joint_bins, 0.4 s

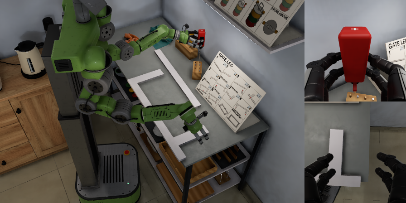R joints 14 -26 85 48 49 -110 89, 548 -252 159, 34 16 -93, 42 -91 0, 90, tips 19 -53 147, 18 53 147, -18 53 147, -18 -53 146. L joints 33 -14 76 34 76 -52 38, 688 406 265, 96 -11 -24, -12 -99 0, 34, tips 19 24 145, 18 -26 145, -18 -26 145, -18 25 145. Torso joints 734. Base. Camera 232 -1218 1463, 6 68 -73, 100 -9 -1

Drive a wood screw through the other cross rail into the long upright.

128 128 128 128 128 128 128 182 128 128 128 128 128 128 128 128 128 128 128 128 127 133 113 127 139 131 113 39 128 128 128 128 128 128 128 128 128 128 128 128 128 128 128 128
